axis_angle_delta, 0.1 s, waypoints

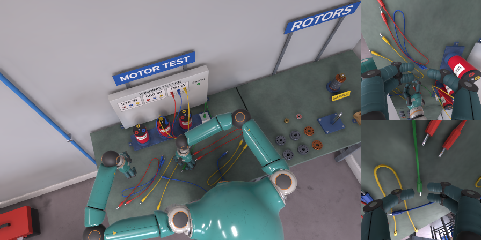R 366 123 25, -21 7 -97, -68 -73 9, 23, tips 0 -20 129, 12 19 130, -12 19 130. L 401 378 194, 10 -19 -98, 100 1 10, 22, tips 0 20 129, 12 -19 130, -12 -19 130. Base. Camera -72 202 1548, 42 -9 -90, -30 -95 -5

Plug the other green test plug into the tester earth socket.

right position: 0.4 -0.2 -1.5; rotation: -0.09 -0.28 -0.95 0.6; gripper: 2.3; thumb: 0.0 0.0 0.0; index: 0.0 0.1 0.0; middle: 0.0 0.1 0.0
left position: 0.0 -0.1 0.0; rotation: 0.88 -0.24 -0.41 0.4; gripper: 2.2; thumb: 0.0 0.1 0.0; index: 0.0 0.0 0.0; middle: 0.0 0.0 0.0
base: 0.0 0.0 0.0
